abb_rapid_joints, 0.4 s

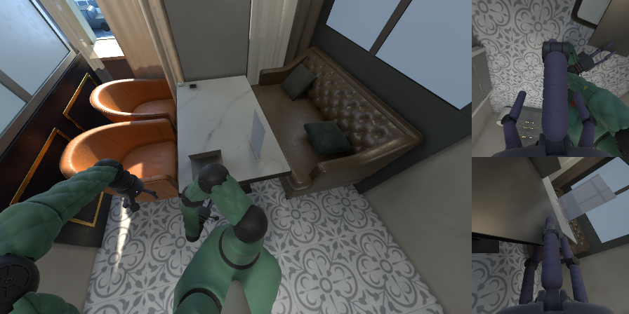R joints 4 62 79 46 -104 110 91, 335 -288 7, 21 -98 -2, 2 -2 100, 41. L joints -29 34 12 92 -22 54 44, 492 -53 286, 0 0 -100, 0 -100 0, 102. Torso joints 263. Camera 14 -61 972, 30 -48 -83, -85 -53 0
T_ROB_R: MoveAbsJ [3.7,61.9,79.0,45.6,-104.2,110.0,91.4], vmax, fine, tool0;
T_ROB_R: g_MoveTo 41.0;
T_ROB_L: MoveAbsJ [-29.2,34.4,12.2,91.8,-21.9,53.7,44.2], vmax, fine, tool0;
T_ROB_L: g_MoveTo 102.0;
Set_torso [262.8];

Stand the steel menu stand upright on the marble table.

T_ROB_R: MoveAbsJ [4.0,61.8,78.8,45.6,-104.6,109.9,91.1], vmax, fine, tool0;
T_ROB_R: g_MoveTo 1.0;
